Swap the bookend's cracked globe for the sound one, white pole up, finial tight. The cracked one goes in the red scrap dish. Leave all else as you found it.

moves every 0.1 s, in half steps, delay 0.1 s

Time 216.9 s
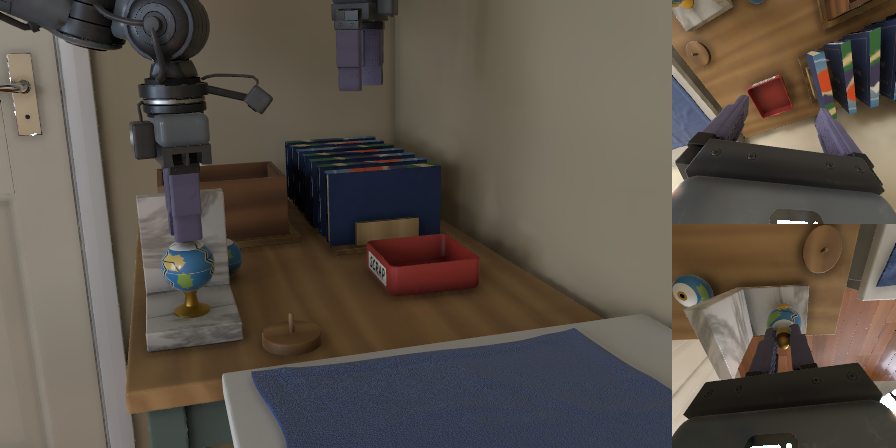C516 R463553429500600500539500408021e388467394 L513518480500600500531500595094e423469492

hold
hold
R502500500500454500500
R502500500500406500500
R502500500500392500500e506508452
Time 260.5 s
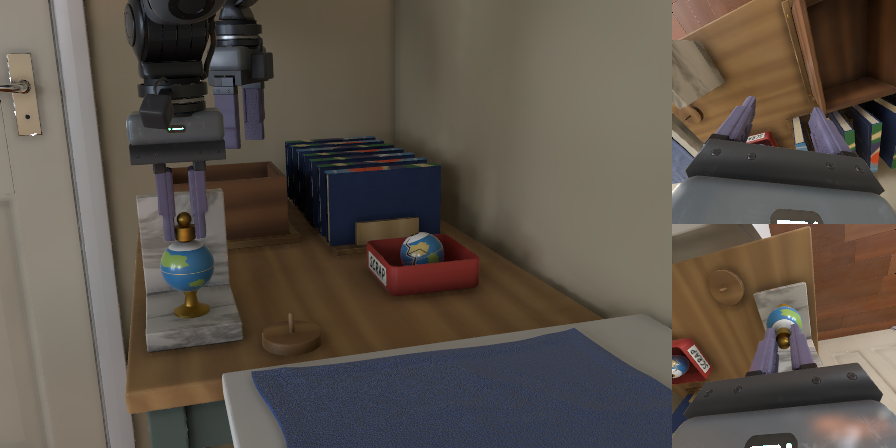C516 R463553428500600500401500487021e427457365 L471538493500600500528500596076e383460494

R500500502502608500500
R502500502500606500500
R502500502500606500500
R502500502500608498500
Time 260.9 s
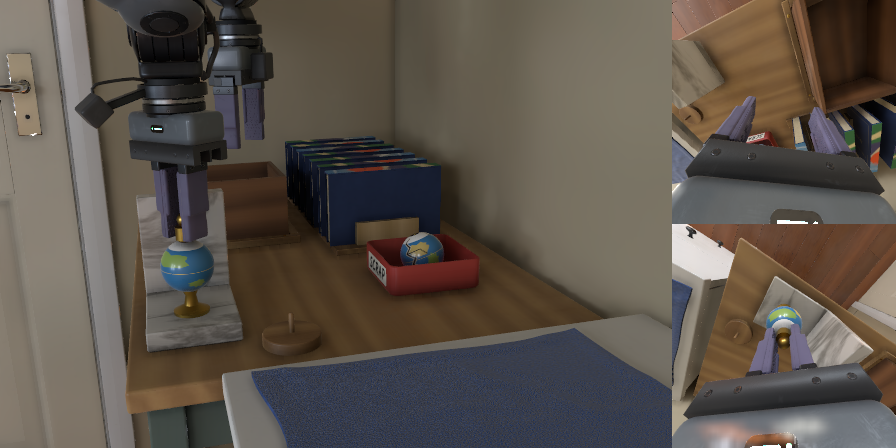C516 R463553428500600500431500572021e412464369 L471538493500600500528500596076e383460494

R502500502500608500500
R502500502500606500500
R502500500500606498500
R502500500500608498500
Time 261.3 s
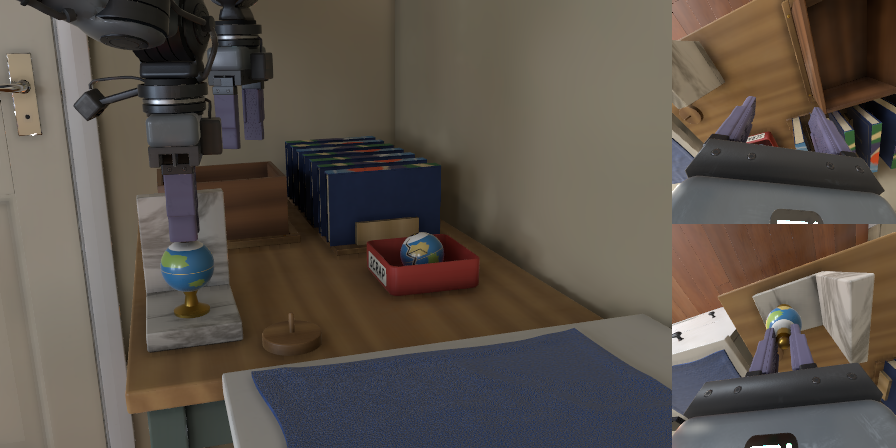C516 R463553428500600500496500600021e403467372 L470538493500600500528500596076e383460494

R502500500500608500500
R502500500500606500500e470504520
R502500500500606500500
R502500500500608500500
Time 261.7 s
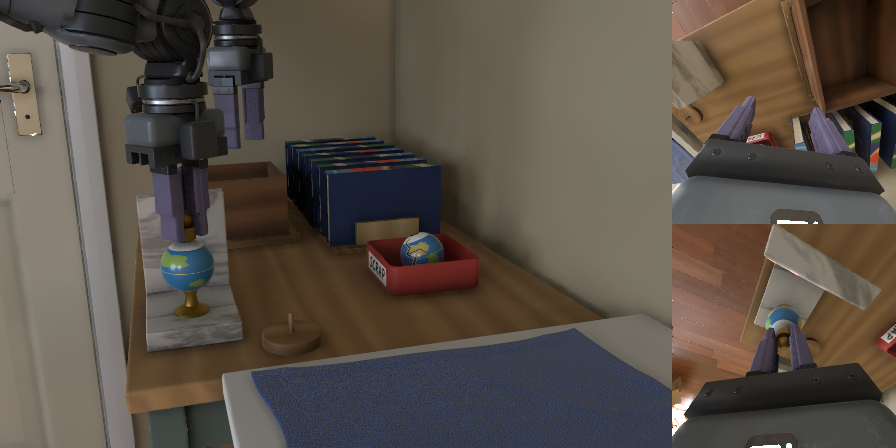C516 R463553429500600500578500562021e393469378 L471538493500600500528500596076e383460494

R500500500500606500500
R500500500500606500500
R500500500500606500500e488498529
R500500500500606500500
